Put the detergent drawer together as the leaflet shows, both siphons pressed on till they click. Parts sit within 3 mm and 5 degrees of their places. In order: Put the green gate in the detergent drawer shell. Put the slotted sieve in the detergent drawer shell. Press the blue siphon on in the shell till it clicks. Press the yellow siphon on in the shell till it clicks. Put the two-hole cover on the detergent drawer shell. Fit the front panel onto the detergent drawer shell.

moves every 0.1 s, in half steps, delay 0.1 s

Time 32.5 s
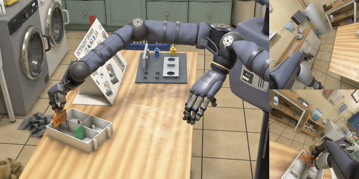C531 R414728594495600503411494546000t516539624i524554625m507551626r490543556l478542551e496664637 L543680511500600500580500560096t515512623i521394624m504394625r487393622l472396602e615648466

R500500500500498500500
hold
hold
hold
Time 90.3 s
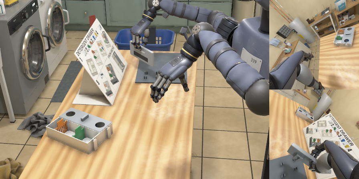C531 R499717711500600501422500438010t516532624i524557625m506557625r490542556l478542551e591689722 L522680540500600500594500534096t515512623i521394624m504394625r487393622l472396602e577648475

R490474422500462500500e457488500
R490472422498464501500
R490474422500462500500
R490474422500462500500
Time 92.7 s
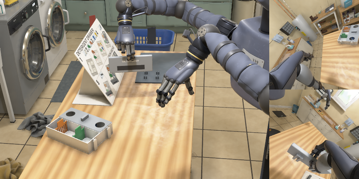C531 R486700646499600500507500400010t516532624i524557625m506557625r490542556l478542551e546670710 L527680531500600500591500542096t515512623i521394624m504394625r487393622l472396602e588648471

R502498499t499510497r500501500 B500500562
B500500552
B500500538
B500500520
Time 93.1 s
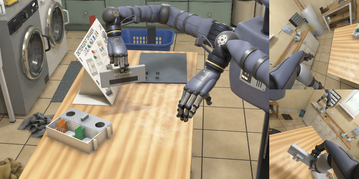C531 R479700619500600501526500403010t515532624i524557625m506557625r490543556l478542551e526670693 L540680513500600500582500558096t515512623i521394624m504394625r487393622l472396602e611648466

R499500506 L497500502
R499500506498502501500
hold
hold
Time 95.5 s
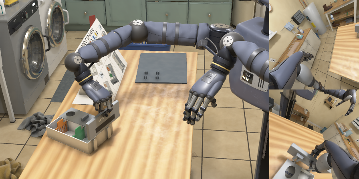C531 R460723576500600499583500445010t515532624i524557625m507557625r490543556l478542551e496666637 L543680511500600500580500561096t515512623i521394624m504394625r487393622l472396602e615648466

R500508500
hold
R502500499
R502500499
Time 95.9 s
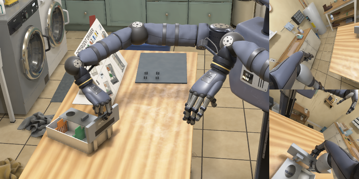C531 R460725575500600499583500444010t515532624i524557625m507557625r490543556l478542551e496668637 L543680511500600500580500561096t515512623i521394624m504394625r487393622l472396602e615648466

hold
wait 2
R500500497501498502500
R498502494501496502500
R499506496501496502500
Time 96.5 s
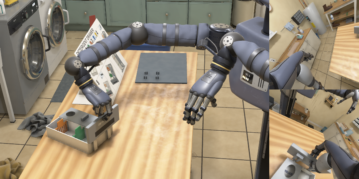C531 R460726575499600500584501445010t515532624i524557625m507557625r490543556l478542551e496668637 L543680511500600500580500561096t515512623i521394624m504394625r487393622l472396602e615648466

R499510498
R500512500
R500510500
R501510502
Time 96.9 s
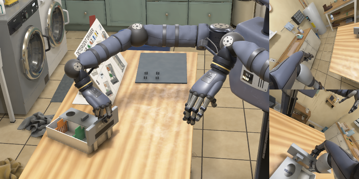C531 R460728574499600500584501446010t515532624i524557625m507557625r490543556l478542551e495669635 L543680511500600500580500561096t515512623i521394624m504394625r487393622l472396602e615648466

R500510500
R500510500
R502510499
R502510499
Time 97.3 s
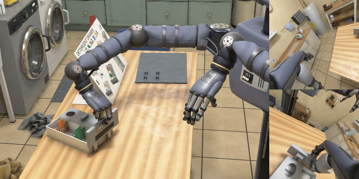C531 R460730575498600500584501446010t515532624i524557625m507557625r490543556l478542551e495670635 L543680511500600500580500561096t515512623i521394624m504394625r487393622l472396602e615648466

R500510500
R500510500
R500510500e499500496
R502510499e500496497
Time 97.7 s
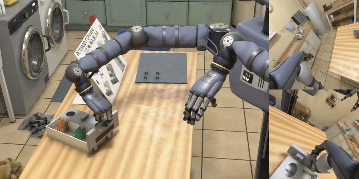C531 R460733575499600500584501446010t515532624i524557625m507557625r490543556l478542551e495671635 L543680511500600500580500561096t515512623i521394624m504394625r487393622l472396602e615648466

R501510502
R501512502
R500512500
R500510500
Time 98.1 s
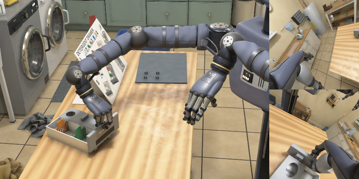C531 R460735575499600500584501446010t515532624i524557625m507557625r490543556l478542551e495671634 L543680511500600500580500560096t515512623i521394624m504394625r487393622l472396602e615648466

R500510500
R500510500
R500510500
R501510502
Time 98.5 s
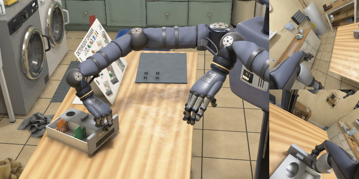C531 R460738574499600500584501446010t515532624i524557625m507557625r490543556l478542551e495673634 L543680511500600500580500561096t515512623i521394624m504394625r487393622l472396602e615648466

R501510502
R500510500
R502510499
R502510499
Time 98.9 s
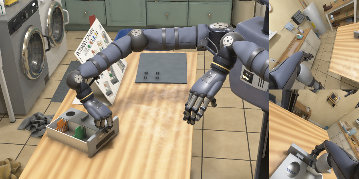C531 R460740575499600500584501446010t515532624i524557625m507557625r490543556l478542551e495674633 L543680511500600500580500561096t515512623i521394624m504394625r487393622l472396602e615648466

R500510500
R500508500
hold
hold
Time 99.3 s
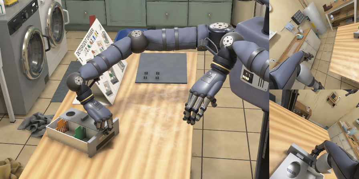C531 R460742574498600500584501446010t516532624i524557625m507557625r490543556l478542551e495675633 L543680511500600500580500561096t515512623i521394624m504394625r487393622l472396602e615648466

hold
R500498500t501507498i500498499m499495497
R500494500t500502500i500499500m500498500
Rt500499500i500501500m500501500
R500492500t500498500i500502500m500503500
R501476502t500497500i500504500m500504500
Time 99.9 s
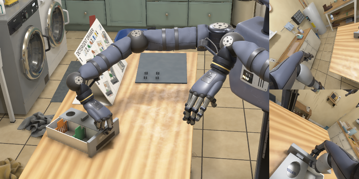C531 R460742574498600500584501446012t516531625i524558626m507557626r490543556l478542551e495675633 L543680511500600500580500561096t515512623i521394624m504394625r487393622l472396602e615648466

R503454500t500496500i500506500m500505500
R510430503t500488500i500514500m500515500r500500503l500499501e501462517
R520414503t500488500i500515500m500516500r500499504l501498505e504452528
R536408505i500512500r500496505l500498504
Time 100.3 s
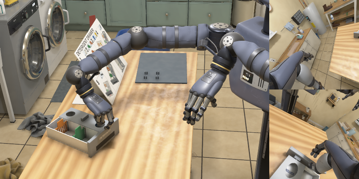C531 R460733575498600500584501446024t515526624i524565625m507564625r490543557l478542551e495670635 L543680511500600500580500561096t515512623i521394624m504394625r487393622l472396602e615648466

R548414506r500498506l501499506
R543436507m499502500r500500504l500499504
R532456506r500501503l501499504
R520476503r500500502l500500502
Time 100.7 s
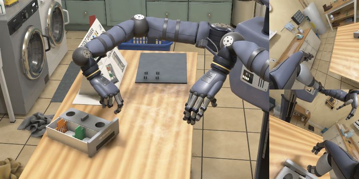C531 R469715576498600500584502446045t515517624i524577625m507577626r490540563l479539557e497662645 L543680511500600500580500560096t515512623i521394624m504394625r487393622l472396602e615648466

R513486500
R507492500r500499501l500500501
R503494500
hold
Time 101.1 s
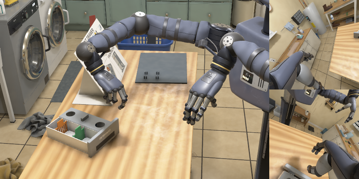C531 R472711576498600500584501446046t515516624i524577625m506577626r490540565l478539559e498661647 L543680511500600500580500561096t515512623i521394624m504394625r487393622l472396602e615648466

hold
hold
hold
hold
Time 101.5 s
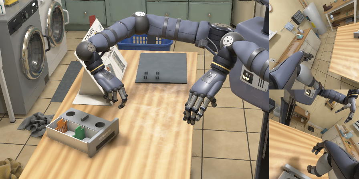C531 R472711576498600500584501446046t515516624i524577625m506577626r490540566l479539560e498661647 L543680511500600500580500561096t515512623i521394624m504394625r487393622l472396602e615648466

hold
hold
hold
hold
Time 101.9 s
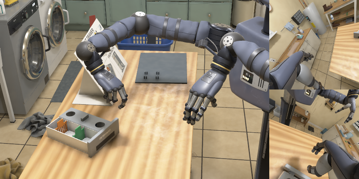C531 R472711576498600500584501446046t515516624i524577625m506577626r490540566l479539560e498661647 L543680511500600500580500561096t515512623i521394624m504394625r487393622l472396602e615648466

done
